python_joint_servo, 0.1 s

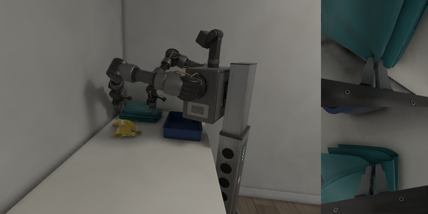R joints 113 -15 -122 96 -71 15 165, 474 -27 74, 16 -32 -94, -48 80 -35, 7. L joints 103 18 -131 77 -17 14 -170, 700 86 73, 32 -51 -80, -36 71 -60, 6. Torso joints 661. Base. Camera -331 1070 503, 54 -80 -27, -82 -57 3
right.servo_j([1.972, -0.267, -2.129, 1.683, -1.244, 0.269, 2.880])
right.gripper.move(0.007)
left.servo_j([1.795, 0.315, -2.293, 1.340, -0.299, 0.247, -2.962])
left.gripper.move(0.006)
torso.move(0.661)
base.move(0.000, 0.000, 0.000)

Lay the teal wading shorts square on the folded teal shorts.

right.servo_j([1.960, -0.264, -2.114, 1.682, -1.227, 0.264, 2.881])
right.gripper.move(0.005)
left.servo_j([1.791, 0.331, -2.298, 1.347, -0.292, 0.258, -2.975])
left.gripper.move(0.005)
